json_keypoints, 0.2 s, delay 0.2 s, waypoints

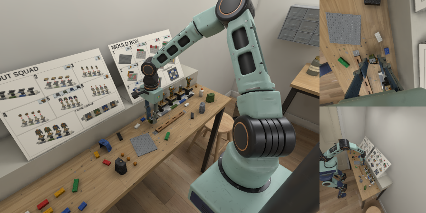R 499 -7 46, 0 0 -100, 99 11 0, 35. Base. Camera -35 394 635, 60 -51 -61, -64 -77 1
{"arm": {"points": [499.3, -7.9, 166.3, 471.8, -10.3, 46.3, 526.5, -4.4, 46.3]}, "base": [0.0, 0.0, 0.000]}

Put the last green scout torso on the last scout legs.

{"arm": {"points": [455.5, -80.1, 205.3, 432.5, -72.4, 85.4, 477.5, -86.5, 85.2]}, "base": [0.4, -0.4, 0.000]}
